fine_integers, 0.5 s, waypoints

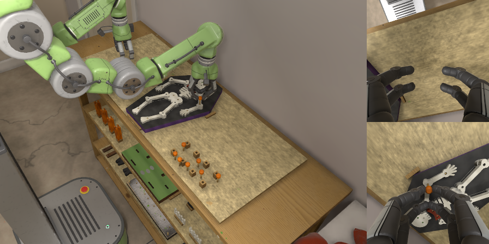R 596 -219 85, -4 5 -100, -82 57 6, 9, tips 18 -10 146, 18 15 146, -18 6 145, -18 -5 145. L 478 139 102, 0 0 -100, 29 96 1, 50, tips 19 33 132, 18 -33 132, -18 -33 132, -18 33 132. Base. Camera -20 -911 893, 42 55 -72, 80 -60 2
59550,-21939,8505,14493,-27724,-1028,926,1832,-1007,14591,1842,1518,14616,-1842,563,14527,-1842,-506,14536,47848,13891,10201,4544,31042,74,4950,1853,3274,13184,1842,-3276,13169,-1842,-3254,13189,-1842,3273,13196,0,0,0

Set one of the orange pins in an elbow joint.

59534,-21890,7255,14488,-27728,-1019,0,1832,249,13999,1842,-366,13822,-1842,-1131,13633,-1842,1159,13652,47869,13890,10190,4544,31046,88,4963,1851,3281,13274,1842,-3306,13177,-1842,-3251,13191,-1842,3266,13197,-6,6,2
